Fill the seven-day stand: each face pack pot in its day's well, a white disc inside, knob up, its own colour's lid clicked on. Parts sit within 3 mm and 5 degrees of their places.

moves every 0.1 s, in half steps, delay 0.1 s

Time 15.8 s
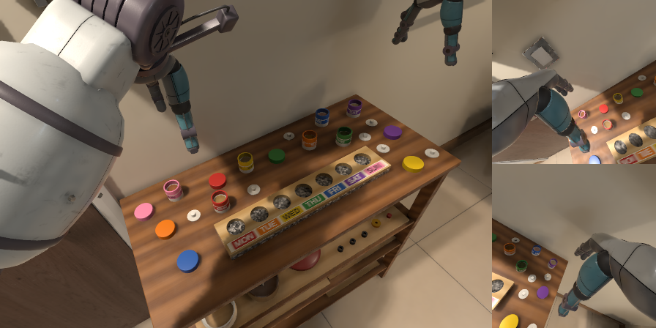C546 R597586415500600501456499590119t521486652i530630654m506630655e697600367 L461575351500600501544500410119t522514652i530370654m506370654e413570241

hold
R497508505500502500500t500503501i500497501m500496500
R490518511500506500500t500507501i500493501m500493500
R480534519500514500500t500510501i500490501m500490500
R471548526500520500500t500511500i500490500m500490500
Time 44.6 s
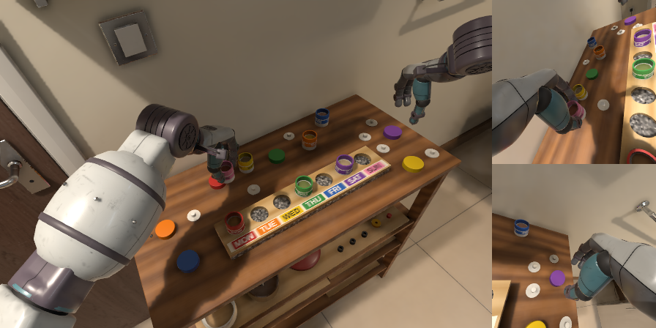C546 R600627411501600500497500600056t521519654i530596655m506596655e713568354 L478632373500600500468500405033t521469653i530415655m505416654e416594250

R513502509 L612482512500482500500
L613484509500482500500
L614478511502482500500
L614480511502482500500e537494592
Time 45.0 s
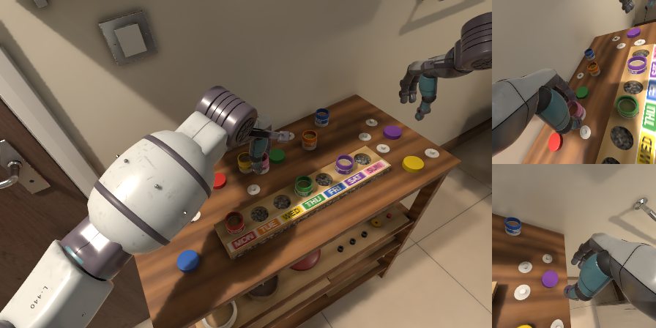C546 R602627413501600500497500600056t521519654i530596655m506596655e714570354 L501628376500600500480500402033t521469653i530415655m505416654e421595267

L612482512500484500500e547490600
L612482512500484500500e554488602
L614484511500484500500e563490606
L614482511500484500500e569486605
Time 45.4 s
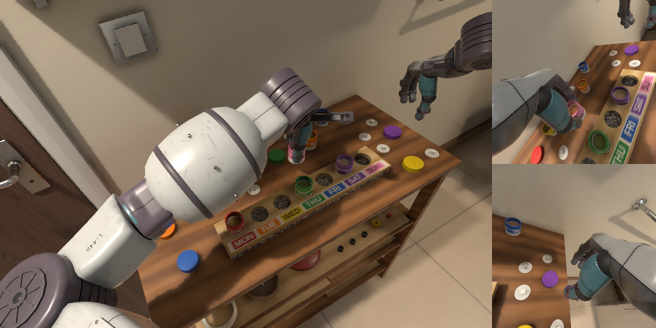C546 R602627413501600500497500600056t521519654i530596655m506596655e714570354 L524624378500600501493501400033t521469653i530415655m505416654e431593288

L613486509500484500500e574486601
L613492509500486500500e581488597
L612506510500488500500e586498592
L606520511500488500500e588506583
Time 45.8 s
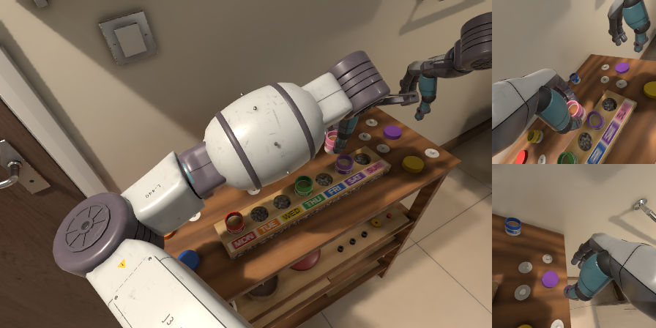C546 R602627413501600500497500600056t521519654i530596655m506596655e714569354 L547622381500600500504500400033t521469653i530415655m505416654e447591308

L580536509502490501500e568516560
L550544504502494501500e545520534
L523538501
L506528501
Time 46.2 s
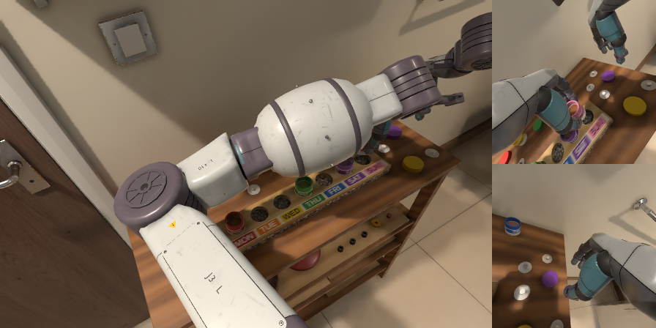C546 R602627413501600500497500600056t521519654i530596655m506596655e714570354 L562629383499600501510501401033t521469653i530415655m505416654e457595317

L500516500500500498500
L500510500
hold
L500502500
